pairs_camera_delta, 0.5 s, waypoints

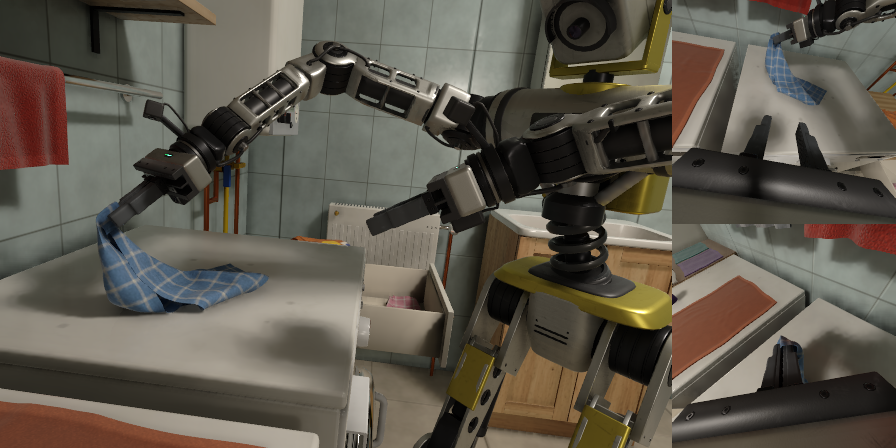R -296 -12 566, -57 66 -49, -77 -20 61, 2. L 57 -4 518, -87 37 34, 29 -19 94, 35. Base. Camera 1120, 8 -97 -22

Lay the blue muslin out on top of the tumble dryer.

R: position x=-7 y=+9 z=-2 rotation rx=-0.8 ry=-1.2 rz=+0.4 grip=-2 | L: position x=+0 y=+0 z=+0 | base forward=+0 left=+0 turn_left=+0.0
